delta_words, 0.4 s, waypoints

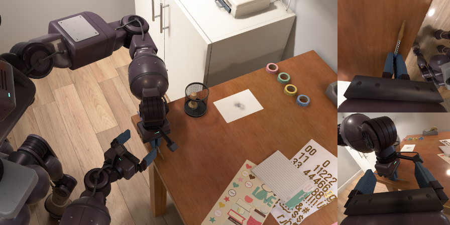R -74 1013 634, 63 5 77, 77 -1 -63, 94. L -34 1123 719, 1 100 0, -90 1 -44, 8. Camera 1135, 1 80 60, 100 -1 0

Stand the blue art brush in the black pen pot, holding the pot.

R right 1 down 1 tipaway 0 L right 2 up 6 away 1 tipaway 0 close 8
